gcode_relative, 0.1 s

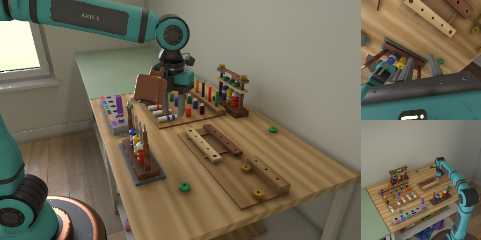R 511 -233 928, -1 0 -100, 56 -83 0, 38. Base. Camera 134 -838 1258, 49 74 -45, 83 -56 -1

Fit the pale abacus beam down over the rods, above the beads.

G91 G1 X19.4 Y-1.9 Z-11.9 A-0.1 B0.1 C8.3 S47.5
